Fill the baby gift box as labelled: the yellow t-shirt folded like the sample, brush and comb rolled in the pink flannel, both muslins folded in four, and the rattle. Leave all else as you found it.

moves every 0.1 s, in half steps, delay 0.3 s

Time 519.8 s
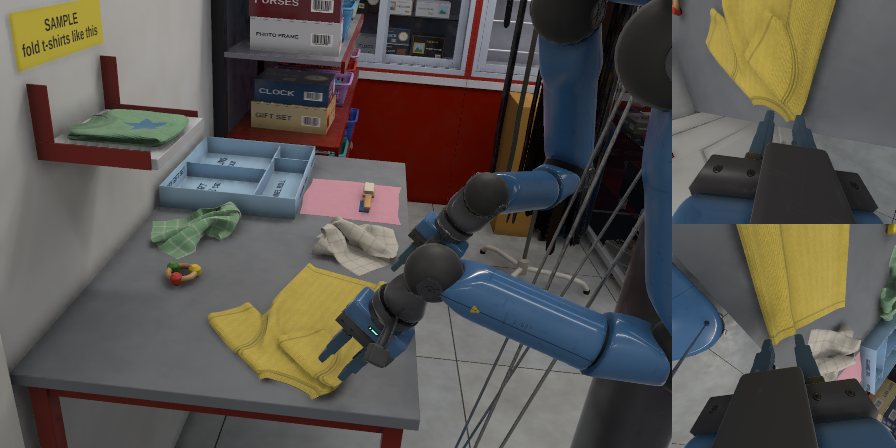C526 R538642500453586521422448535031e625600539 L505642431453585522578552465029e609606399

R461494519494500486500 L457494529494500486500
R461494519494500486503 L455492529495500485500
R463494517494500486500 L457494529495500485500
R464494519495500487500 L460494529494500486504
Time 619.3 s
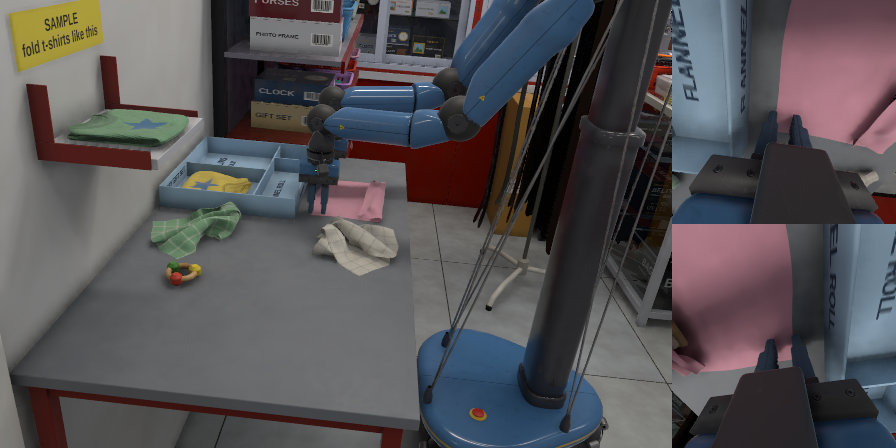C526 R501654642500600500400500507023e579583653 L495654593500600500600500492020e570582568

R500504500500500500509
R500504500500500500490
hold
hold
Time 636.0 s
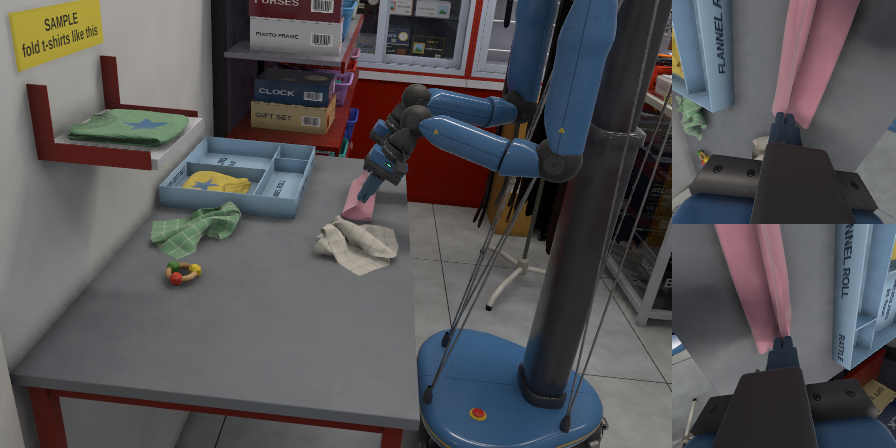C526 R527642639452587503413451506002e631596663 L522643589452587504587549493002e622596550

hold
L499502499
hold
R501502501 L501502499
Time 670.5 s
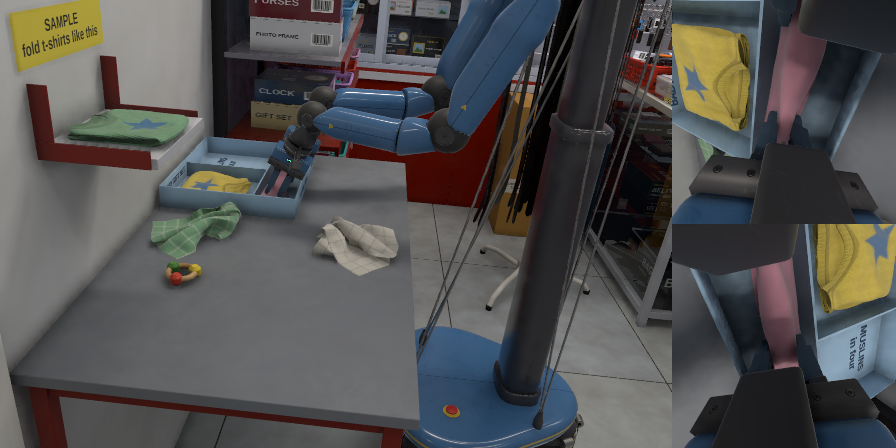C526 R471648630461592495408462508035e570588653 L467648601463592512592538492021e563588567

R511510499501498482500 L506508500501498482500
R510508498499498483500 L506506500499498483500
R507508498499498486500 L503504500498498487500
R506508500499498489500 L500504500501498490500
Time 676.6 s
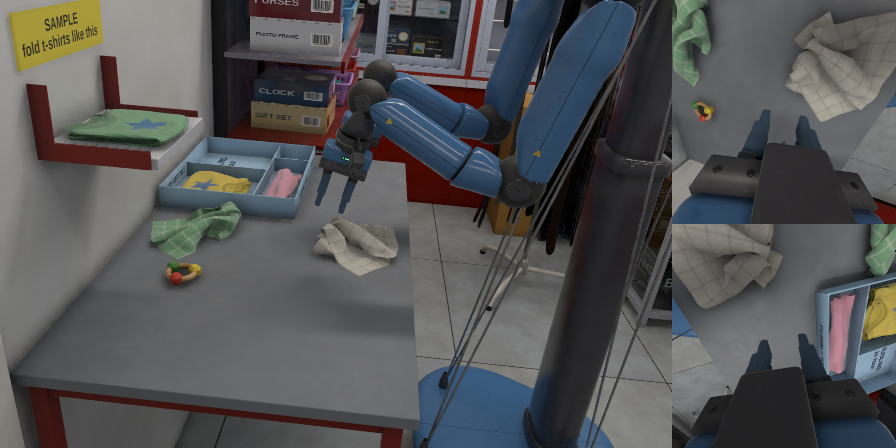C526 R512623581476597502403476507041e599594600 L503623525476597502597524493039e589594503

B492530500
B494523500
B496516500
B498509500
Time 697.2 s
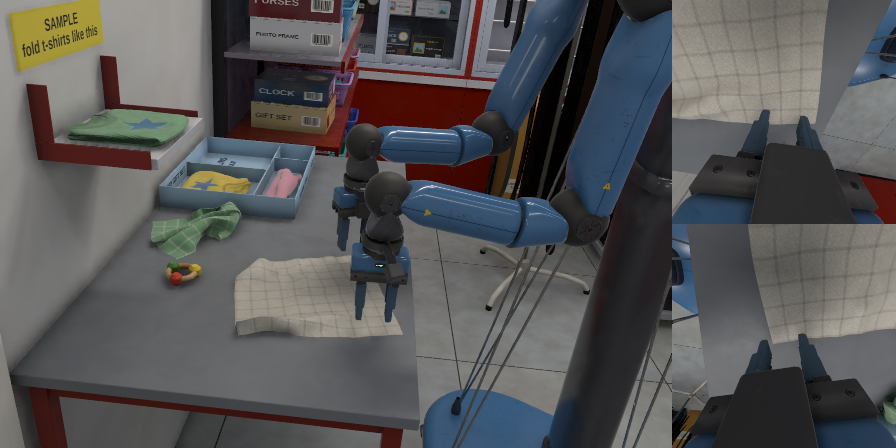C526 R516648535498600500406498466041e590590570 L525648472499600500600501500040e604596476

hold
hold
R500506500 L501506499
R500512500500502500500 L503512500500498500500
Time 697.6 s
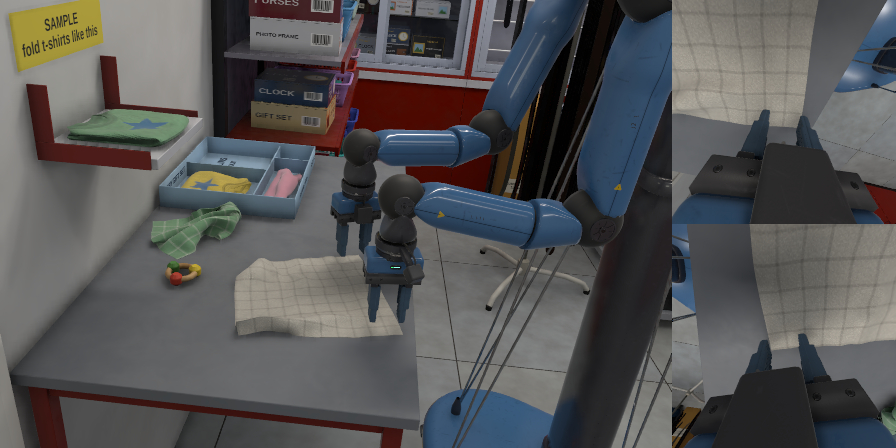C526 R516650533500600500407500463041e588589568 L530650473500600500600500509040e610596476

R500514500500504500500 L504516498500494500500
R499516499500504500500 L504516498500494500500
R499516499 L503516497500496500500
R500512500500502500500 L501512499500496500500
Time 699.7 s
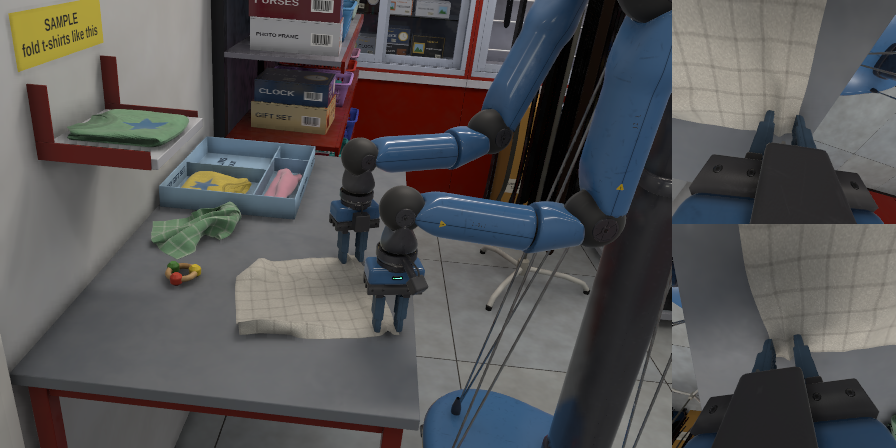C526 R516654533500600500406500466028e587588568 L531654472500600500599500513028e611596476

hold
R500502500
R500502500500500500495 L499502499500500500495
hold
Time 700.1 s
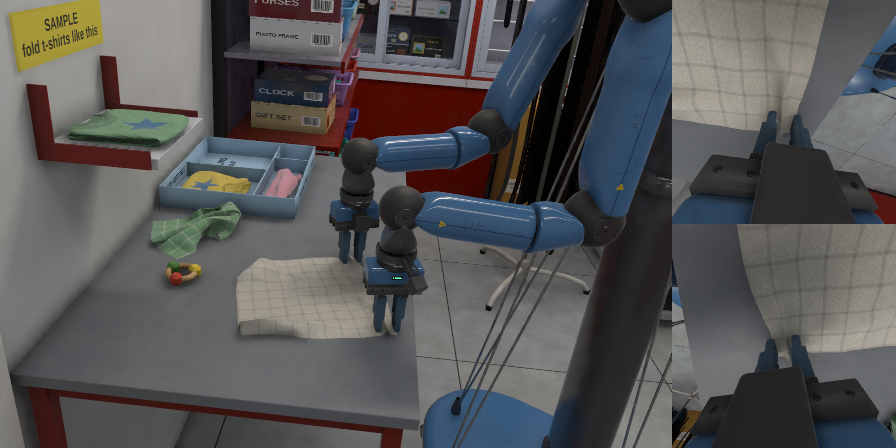C526 R515654533500600500406500466022e587588568 L531654472500600500599500513022e611596476

hold
hold
R500502500500500500495 L500502500500500500495
hold
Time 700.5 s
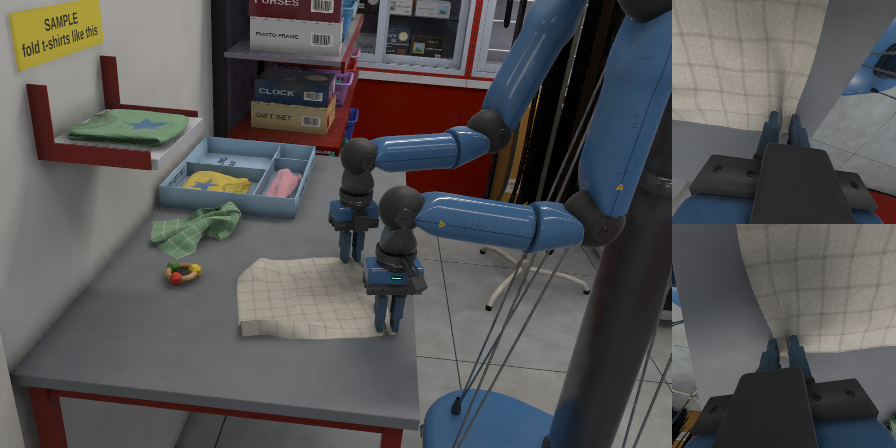C526 R515654533500600500406500466017e587588568 L531654472500600500599500513017e611596476

hold
hold
R500502500500500500494 L500502500500500500494
R500502500500500500494 L499502499500500500494
R500502500500500500495 L500502500501500499495
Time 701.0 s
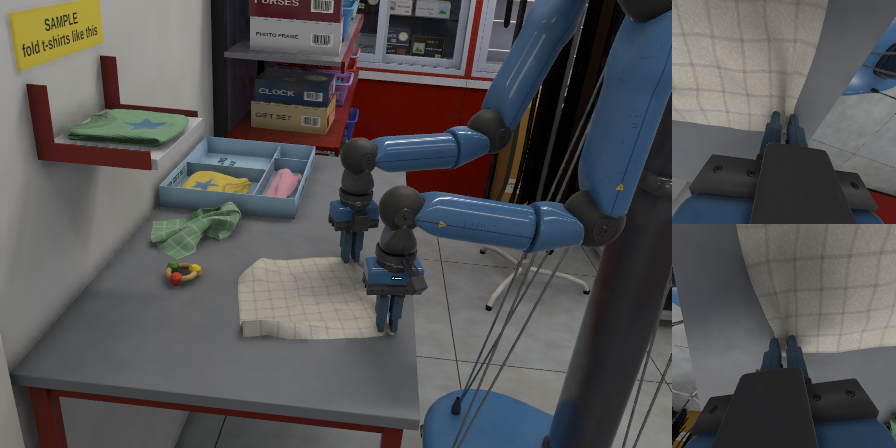C526 R515654533500600500406500466012e587588568 L531654472500600500599500513013e611596476

hold
L500502500
hold
hold
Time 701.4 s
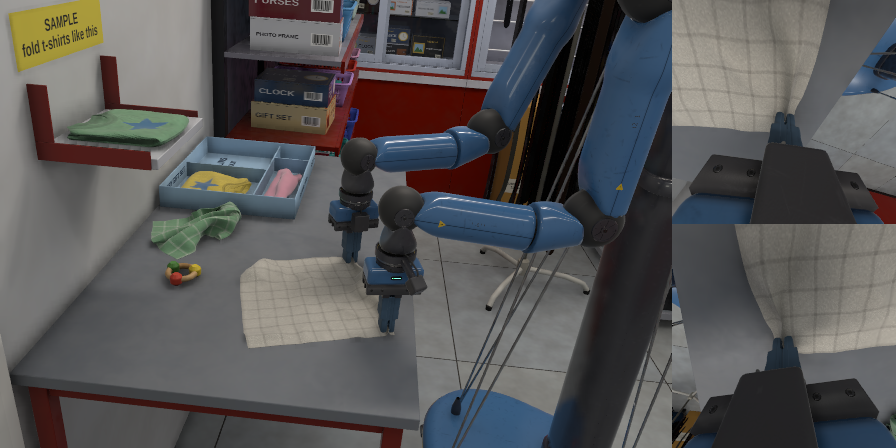C526 R515654533499600500406499466004e587588568 L531654472500600500599500514002e610596476

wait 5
R500502500
hold
hold
hold
R499496501500504500500 L497496500499496501500
R497488500499508501500 L496488502499492501500
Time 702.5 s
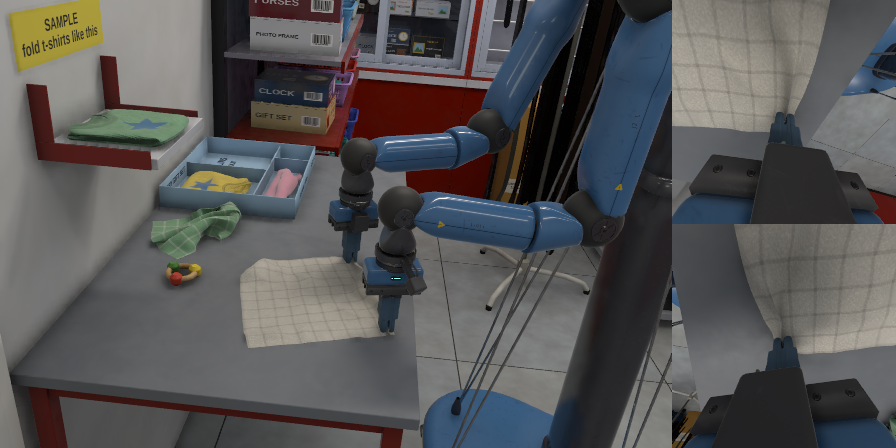C526 R515654533499600500406499466002e587588568 L531654472500600501599500514002e610596476

R494480500499508504500 L496480502499490504500
R494476500499508504500 L497476500499488504500
R494474500499508504500 L497474500499490504500
R493472502499506504500 L494472500499490507500
R490468505498502509500 L492468503499492510500
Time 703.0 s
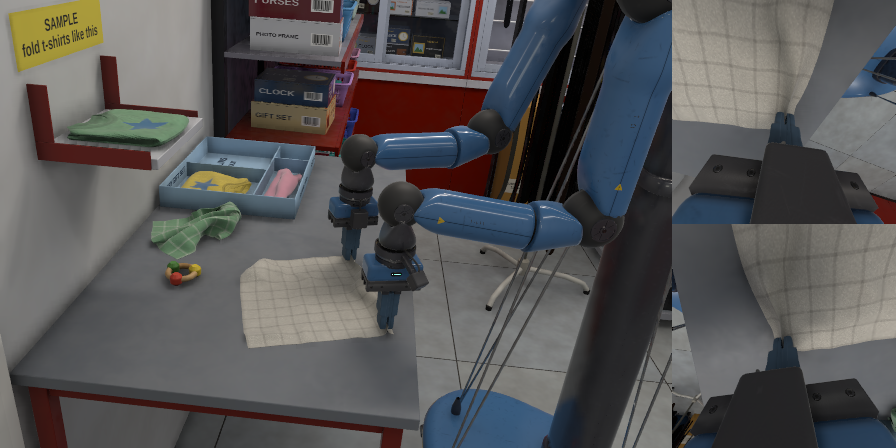C526 R514651533498600499404497471002e587589568 L530651473498600500598502520002e611596476

R486462506496498513500 L490462508498494511500
R483456509497498516500 L491456510497494516500
R479452514495496517500 L489452515498496520500
R475446515494494522500 L488446519498496523500
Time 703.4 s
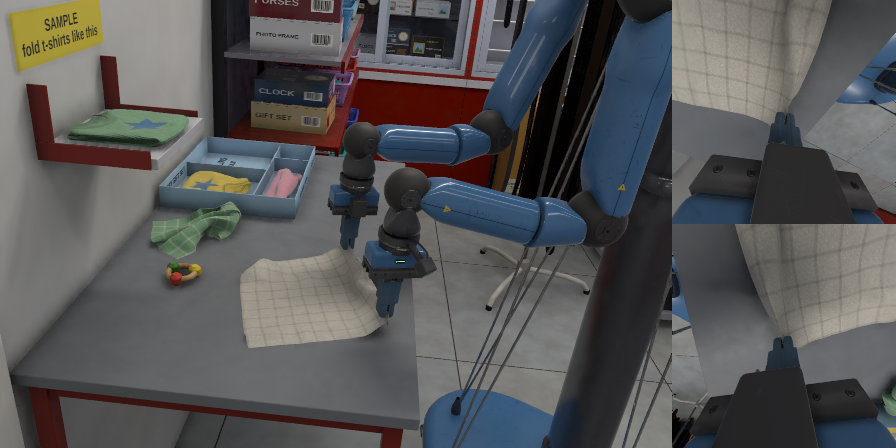C526 R513646533493600498404493474002e589589569 L529646473493600499596507526002e612596477

R474444517494494524500 L487444520497496524500
R474442520493494526500 L488444522497496524500
R476444521493494523500 L488442525497496524500
R477446520492492520500 L491444524495496523500
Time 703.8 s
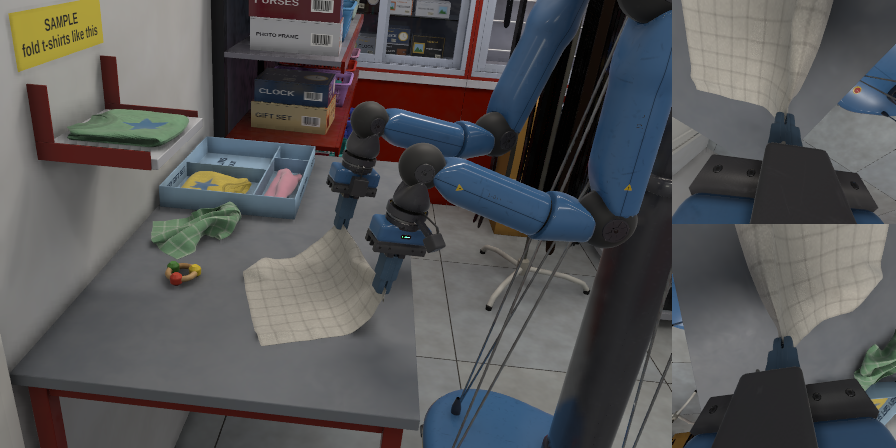C526 R508635536480598494406479472002e592591572 L526635476479598496593522529002e616596476

R480446519492492520500 L493448523497496521500
R484448521492494517500 L497450524497496519500
R487450520494494516500 L501450525497496519500
R488450522494492516500 L501448528497494519500
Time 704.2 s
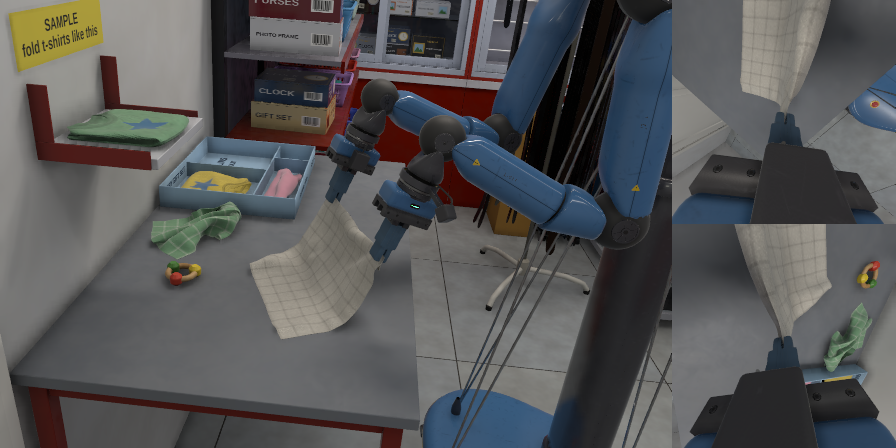C526 R502622540463592487413461469002e595592575 L524622481461592492587539531002e621595475

R488448525491492516500 L503446532497494516500
R487448526491492516500 L503446535497494516500
R489448527494492516500 L505448537495494517500
R490448529492492515500 L506450538495496517500
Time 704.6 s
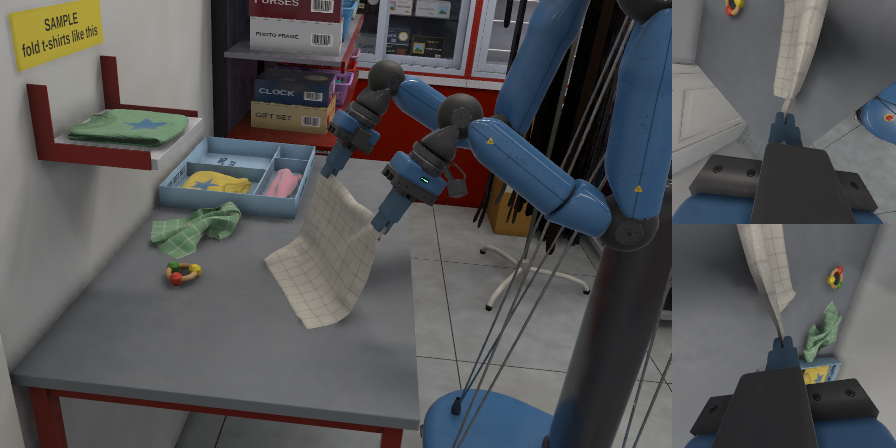C526 R499610545453586480421448467002e597593577 L524611487449585488579552533002e623595473

R490450529492492515500 L507450536497496516500
R491452527494492513500 L507452534498494514500
R491454524494492513500 L507456534496494513500
R493460523495494512500 L507462531496496513500
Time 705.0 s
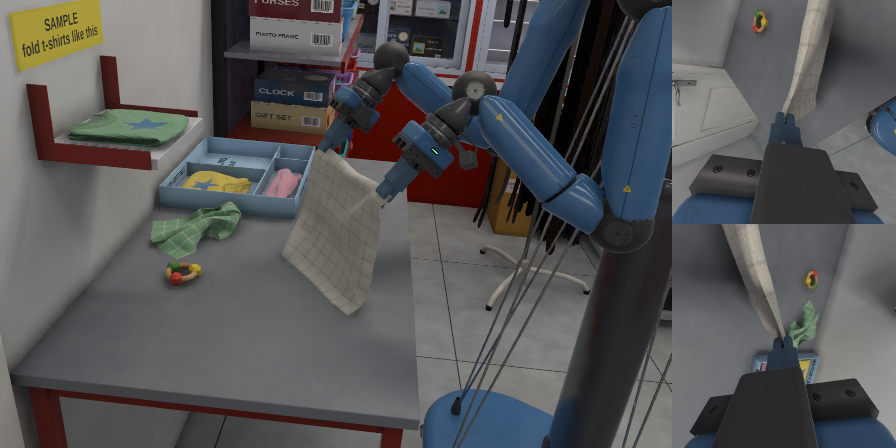C526 R497597552444577470431436466002e597593581 L525597496438576483569564534002e619595472

R495466520496494510500 L506466527498496511500
R497472516495494509500 L504472520498498509500
R496478510496496507500 L503478514497498506500
R497488506 L503488508499498504500
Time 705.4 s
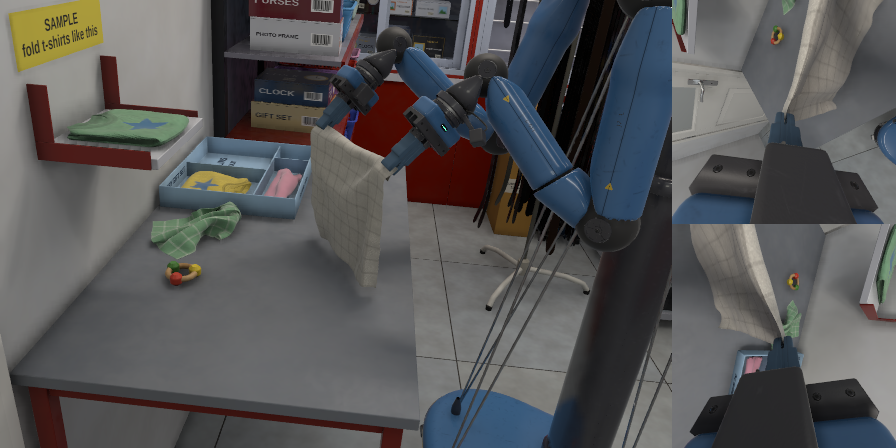C526 R495589557439571464439429465002e596593582 L527589503432570479561571535002e615596473

L500496503
hold
hold
hold
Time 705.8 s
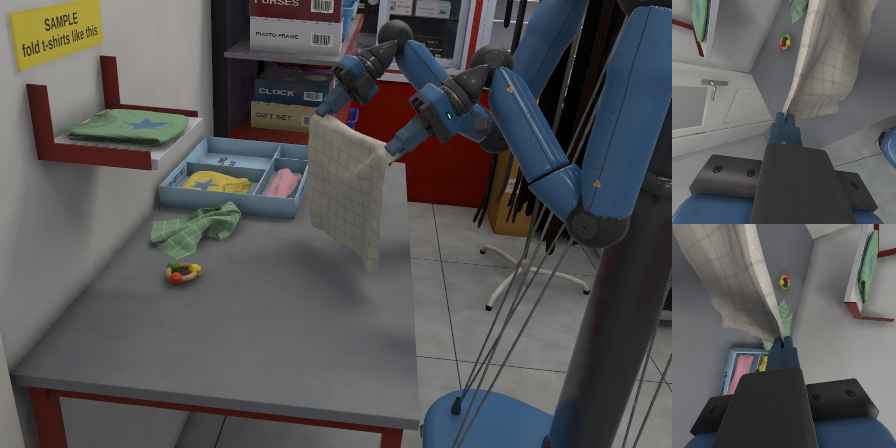C526 R494584560437567461443426465002e596593584 L527584506429566476557574535002e612596475

hold
hold
hold
hold
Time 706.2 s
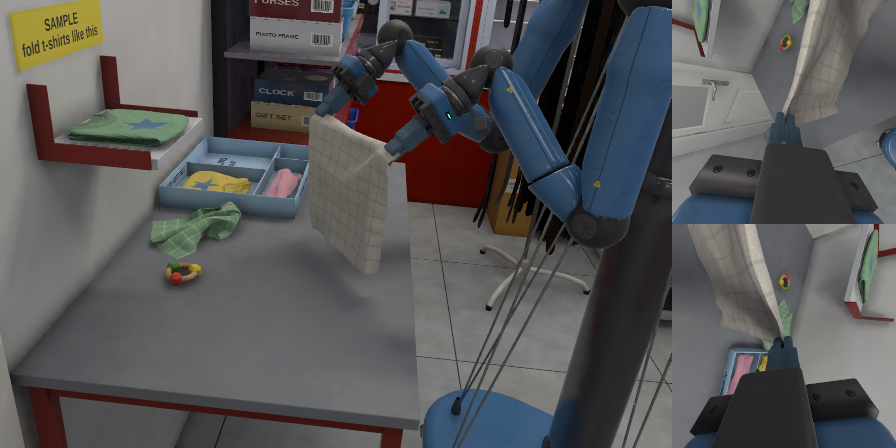C526 R494584560437567461443426465002e596593584 L527584506429566476557574535002e612596475

hold
hold
hold
hold
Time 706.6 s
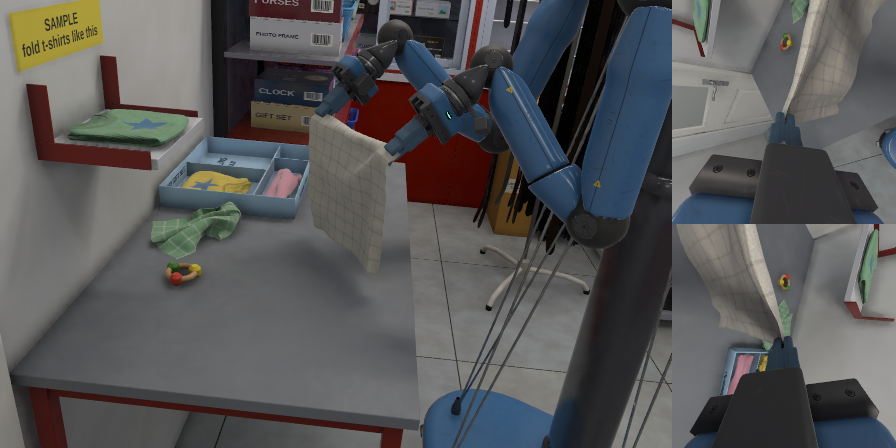C526 R494584560437567461443426465002e596593584 L527584506429566476557574535002e612596475

hold
hold
hold
hold
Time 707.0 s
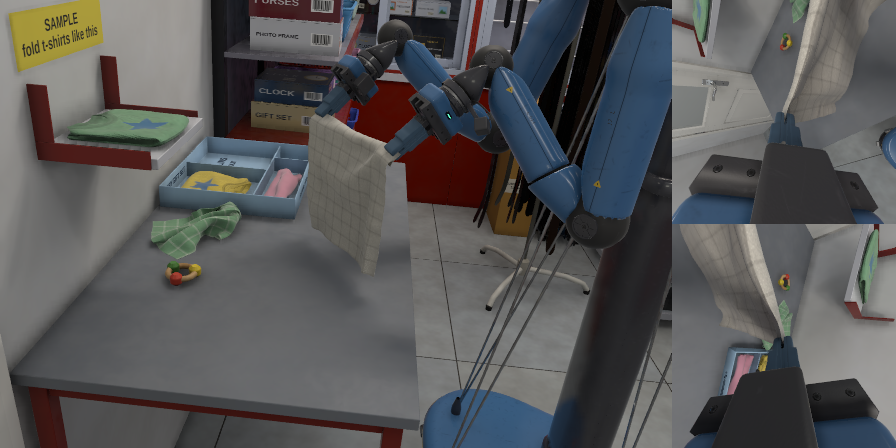C526 R494584560437567461443426465002e596593584 L527584506429566476557574535002e612596475

hold
hold
hold
hold
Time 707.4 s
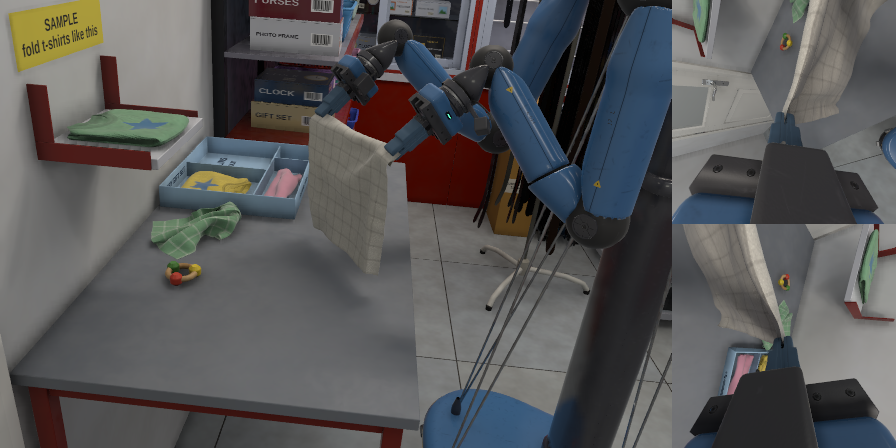C526 R494584560437567461443426465002e596593584 L527584506429566476557574535002e612596475

R497506497 L497506497
R491514495501500499500 L491514495501500499500
R488518492 L488518492
R487520491501500499500 L487522491503500497500
R484522491501500496500 L485524489
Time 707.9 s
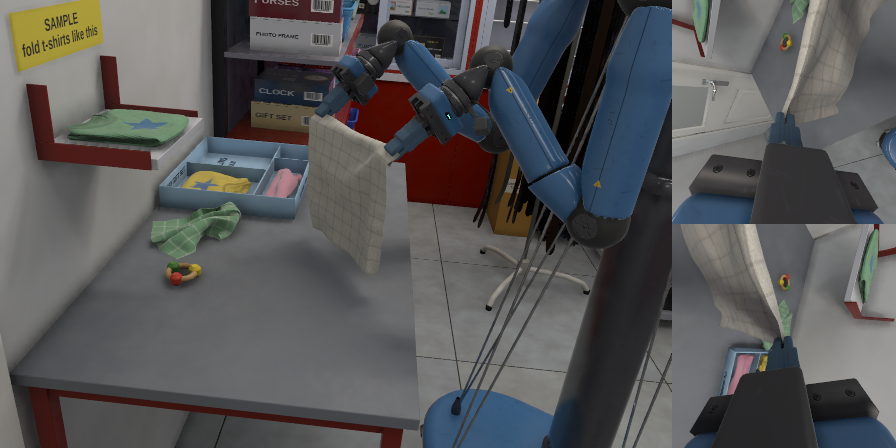C526 R494585559437567461443426465002e596593584 L527585506429566476557574535002e613596475

R483522490501500496500 L483522490501500496500
R480522487503500497500 L480522487501500496500
R477524484503500497500 L475522486501500496500
R471524482504500496500 L471524482501498496500
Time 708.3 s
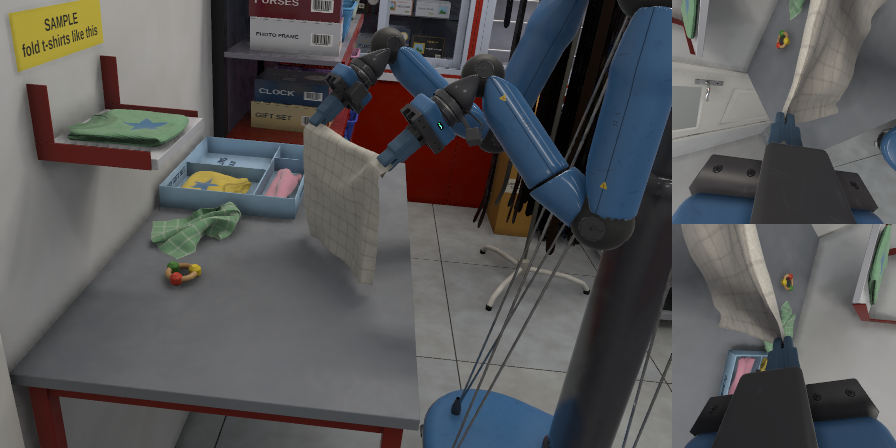C526 R490590557439569462441428464002e593592583 L523590503430568477559572536002e614596474

R467524480504500496500 L468524479503498494500
R466526478503500494500 L466524478501498493500
R466526478503500494500 L466526478501498493500
R467528480504500496500 L467528480501498493500
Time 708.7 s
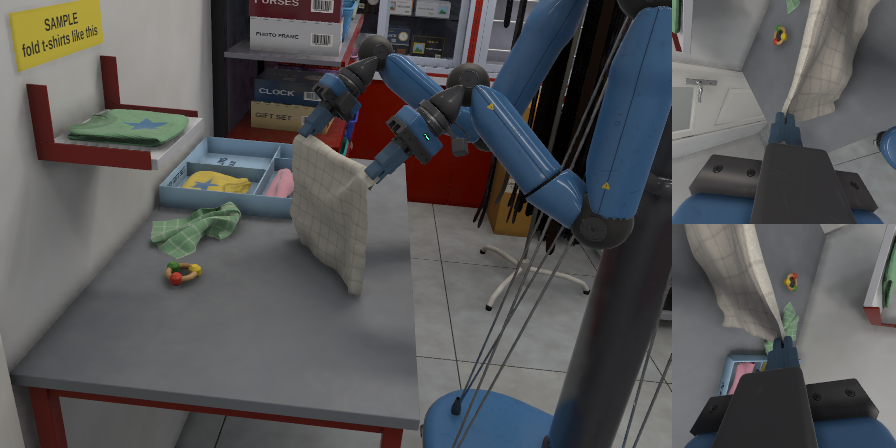C526 R484595553441572463439431462002e589590581 L517596500433571478561570538002e613596476

R467532480504500496500 L467532480501498493500
R466534478504500496500 L466536478501498493500
R465538476504500493500 L465538476503498494500
R462540476504502493500 L464540478503498494500
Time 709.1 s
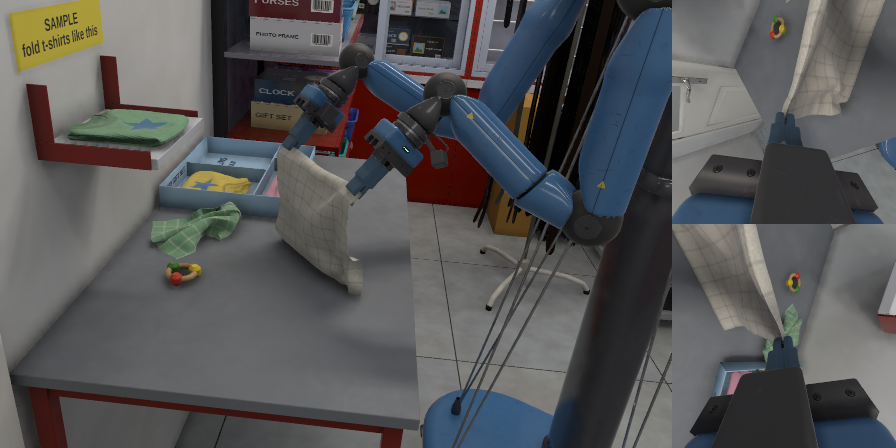C526 R478601549444575465436434460002e584588579 L510601496437575477564566539002e610596477

R462542476504502496500 L462542476501498493500
R464542478504500496500 L462544476502498491500
R465542479504500493500 L465542479502498491500
R468540479504500493500 L468540479501498493500
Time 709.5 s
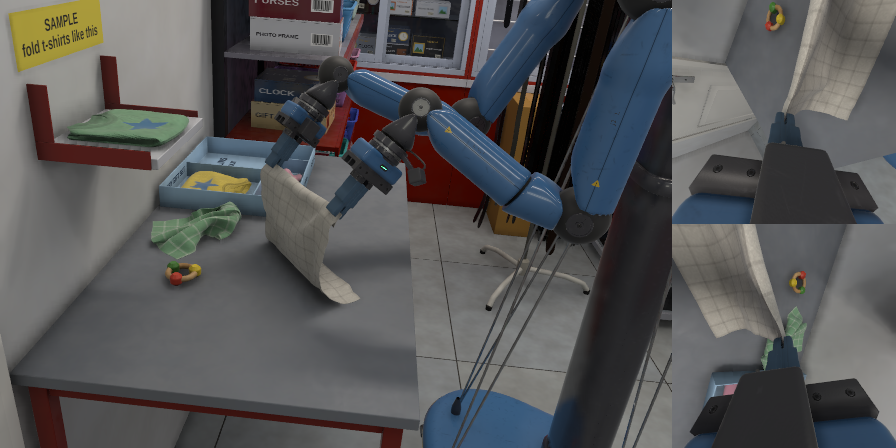C526 R469610544448579467433438459002e576585576 L502610491442578478567562541002e605596479

R468538479504500496500 L469538480503498494500
R472534480504500496500 L474534481503498494500
R477528484504500496500 L475528483501500496500
R481522488503500497500 L480522487500500497500
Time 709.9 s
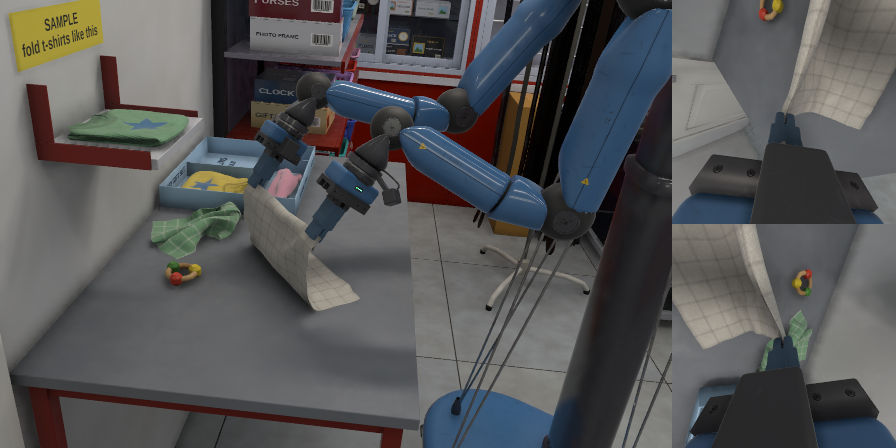C526 R461619539452582470430443457002e568579573 L494619486447582478570557543002e599595480

R485518492 L485516492500500497500
R493508496 L493508496
R499500499500500500500 L499502499
hold
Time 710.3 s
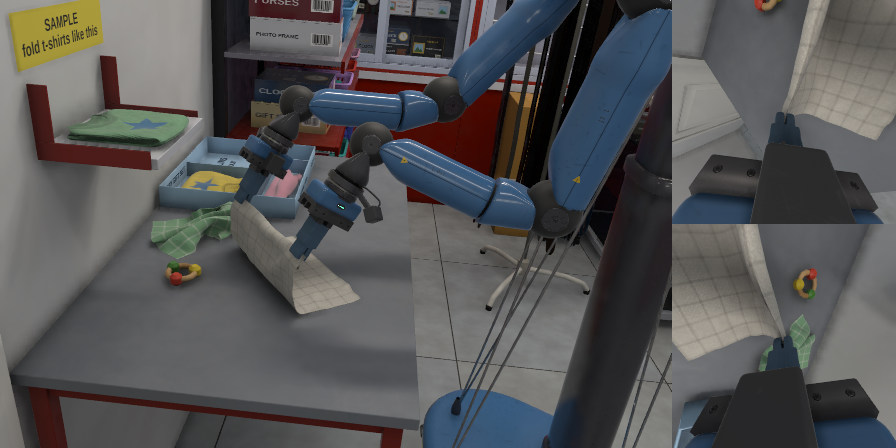C526 R455627535454584472428446456002e559571570 L488627482451584478572554544002e593594480

hold
hold
hold
R512504505501500499500 L512504505501498499500
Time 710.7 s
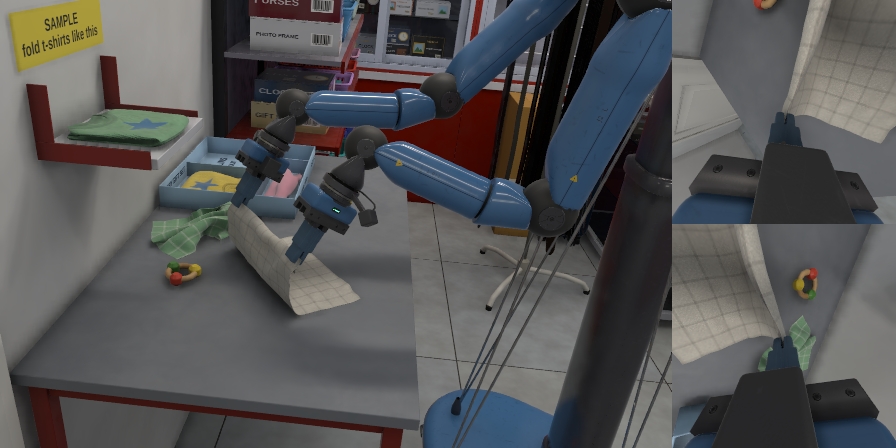C526 R454628535454584472428447456002e559571570 L487628481451585478572553544002e593594480

R522508509 L522508509500498497500
R527512511500500497500 L527510511
R530512514 L529512516500498497500
R526512516501500499500 L528514514500498497500
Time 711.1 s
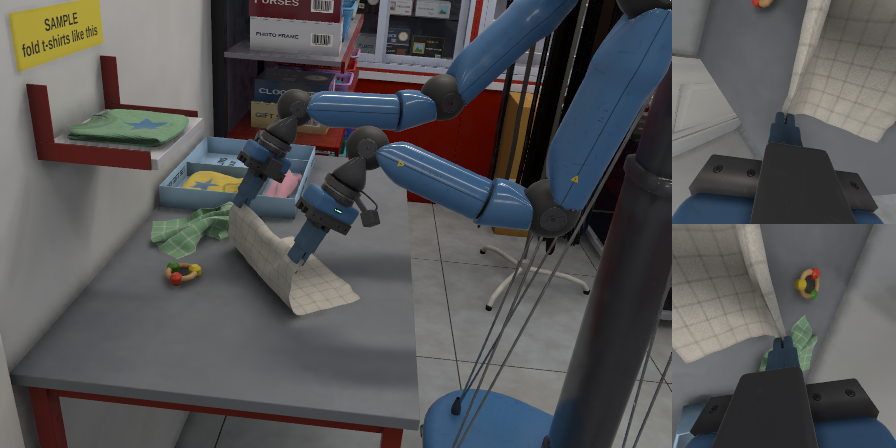C526 R456628535455585473428447455002e559572570 L489628482452585478572552545002e594594480

R525516514503500497500 L526514513500500497500
R525516514 L523514516500500497500
R523516516501500499500 L523516516
R522518515 L522518515500500497500
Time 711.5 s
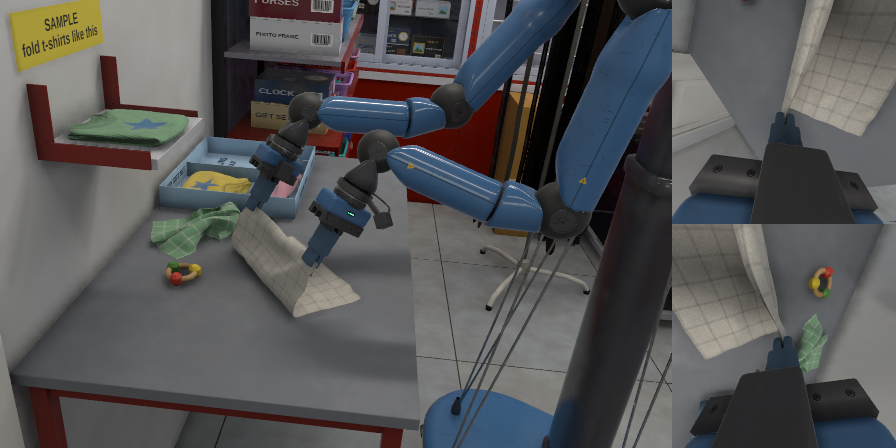C526 R463632539457586473427449455002e566578572 L496632485454586477573551545002e599595480

R520516513 L520518513
R520520513 L522520512500498497500
R519524512 L520524510
R517528510 L517526510497498497500
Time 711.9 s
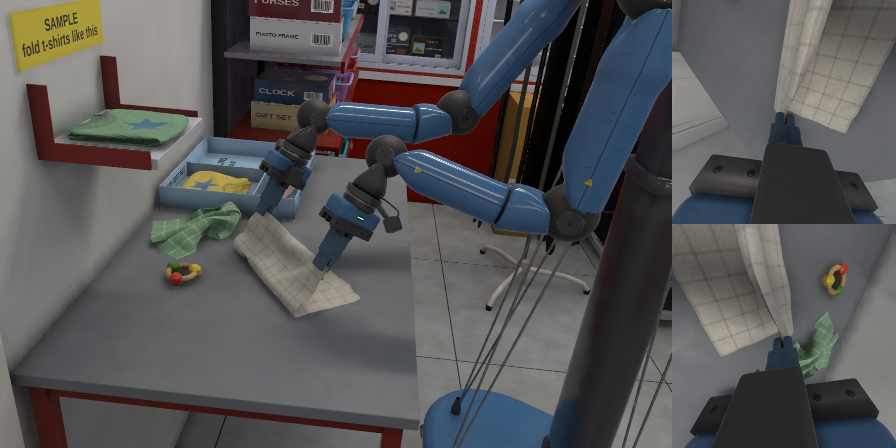C526 R468636542457586474426450455002e571581574 L500636489455586477574550545002e603595479

R516526509 L516526512
R516526509 L515526511499498499500
R513524509 L515526508
R512524508 L513522506
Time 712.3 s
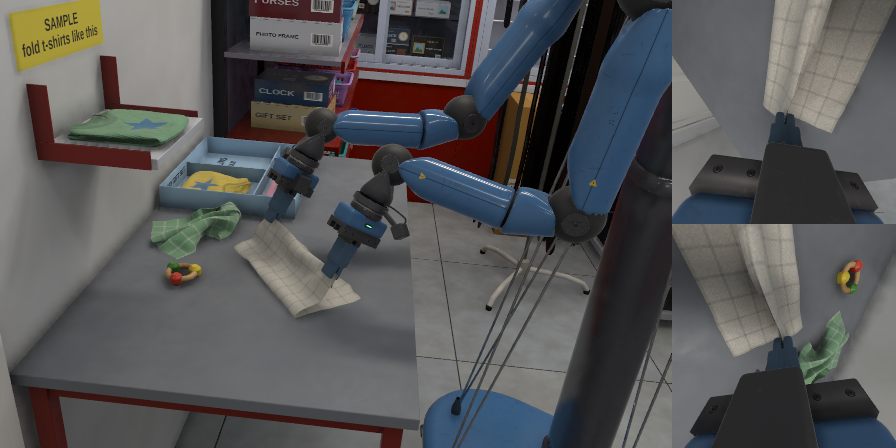C526 R471641544457586474426450455002e574583575 L504640491457587475574550545002e604596479

R510522507 L510520504
R509518505 L507518504
R507516504 L506516505
R506514503 L506514505
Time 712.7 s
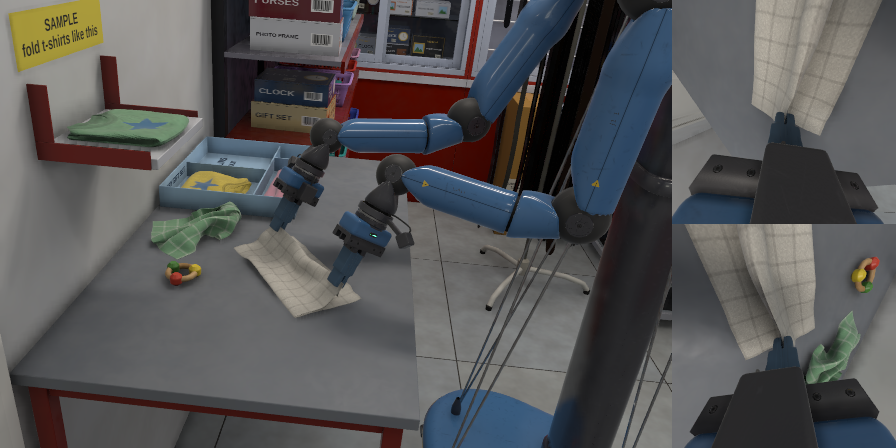C526 R474646546457587474426450455002e577585576 L507646492458587474574550546002e606596478

R504510504 L506512503
R503506503 L504506501
hold
hold
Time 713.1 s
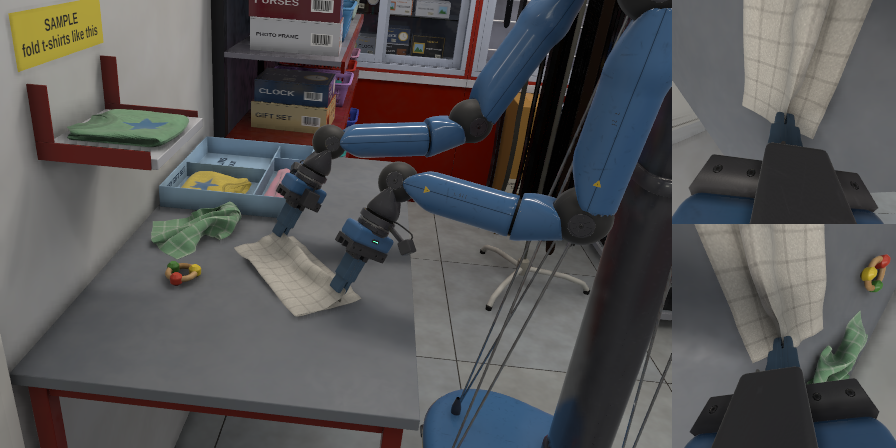C526 R475650547457586474426450455002e578586576 L508650493458587474574549546002e607596478

L500498500497500500500
hold
L500500500500500500500
R500498500501500499500 L500500500501500499500
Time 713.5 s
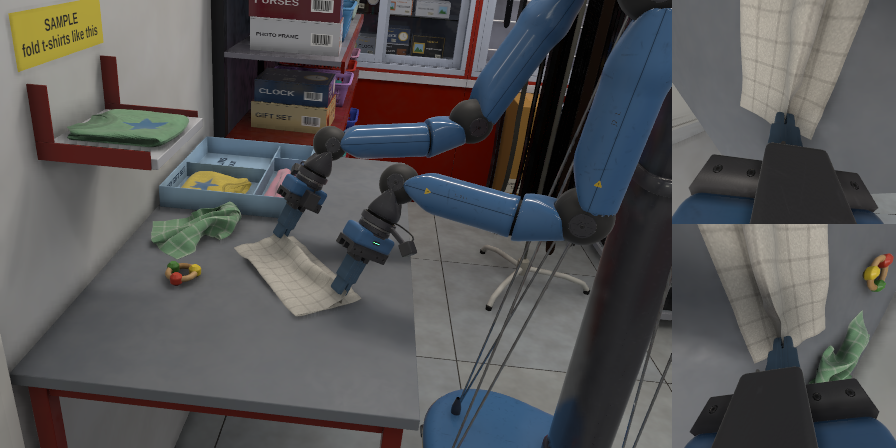C526 R476650547457586474426450455002e578586577 L509650493458587474574550546002e608596478

R500500500507500490500 L500500500507500490500
R499502499512500481500 L499502499512500481500
R497502497514500475500 L496504499516500477500
R497504497518500471500 L497504497518500471500
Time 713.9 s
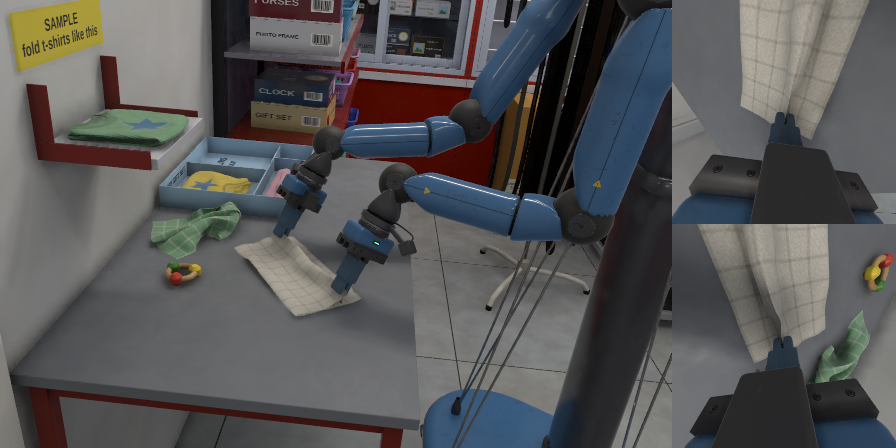C526 R476650547460588475425453454002e576585576 L509650494460588475575547546002e606596478

R499504499520500469500 L499502499518500468500
R499500499520500469500 L500502500518500471500
R500498500516500474500 L500500500514500475500
R500498500512500481500 L499498499512500481500
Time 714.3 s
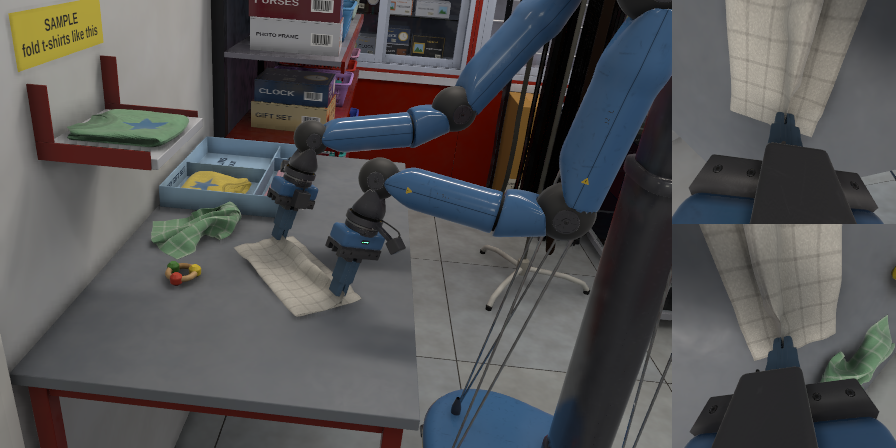C526 R475651547477596486418473449002e567578573 L508651493477596486582527550002e600595480

R501498501 L500500500507500490500
hold
hold
L501498501500500500500
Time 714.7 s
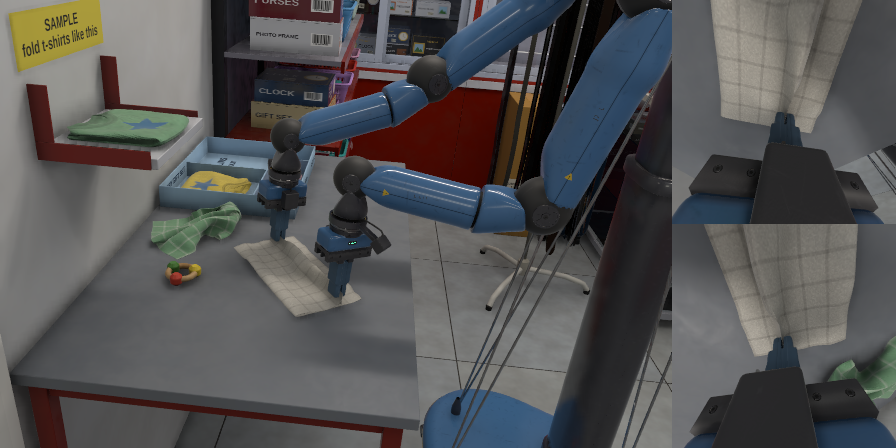C526 R474651546493600496415492448002e551562567 L508651493494600496585507552002e591593480

hold
hold
hold
hold
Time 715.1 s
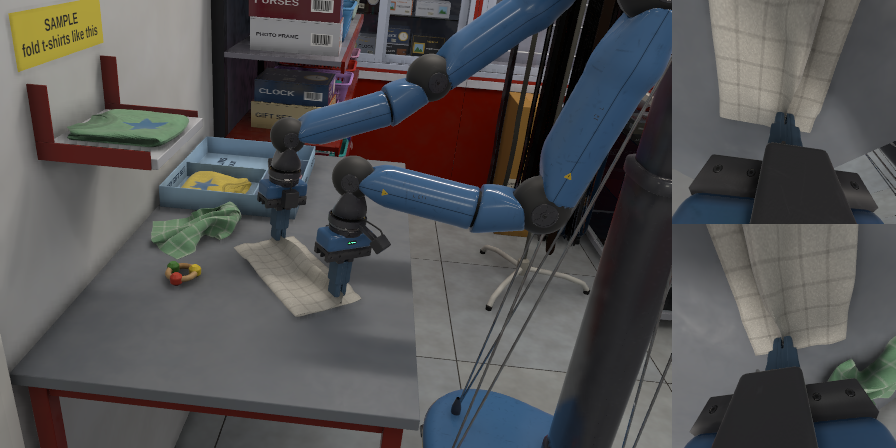C526 R475651547494600496415492448002e550562567 L508651493494600496585507552002e590593481

R501498499e503512500 Le500508500
Re509530502 L501498499e497516500
R500498500e513542504 Le500526500
Re513548504 L500498500e497530500
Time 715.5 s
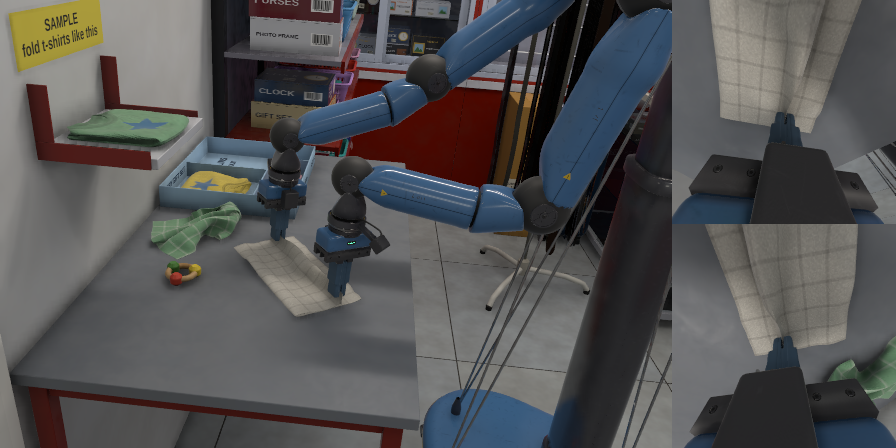C526 R475651547494600496415492448002e550562567 L508651493494600496585507552002e590593481

Re513550504 Le496536502
Re510550504 Le494538500
Re507546501 Le492536500
Re504542501 Le493534502
